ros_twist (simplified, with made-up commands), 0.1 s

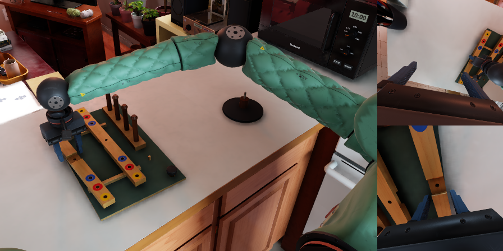R 821 278 948, 0 0 -100, 7 100 0, 49. L 826 524 1244, 0 0 -100, 0 -100 0, 110. Camera 44 547 1655, 56 -55 -62, -69 -73 2

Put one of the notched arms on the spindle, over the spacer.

right_twist: {linear: {x: 0.000, y: 0.000, z: 0.000}, angular: {x: 0.00, y: 0.00, z: 0.00}}
right_gripper: {position: 0.026}
left_twist: {linear: {x: 0.000, y: 0.000, z: 0.000}, angular: {x: 0.00, y: 0.00, z: 0.00}}
left_gripper: {position: 0.110}
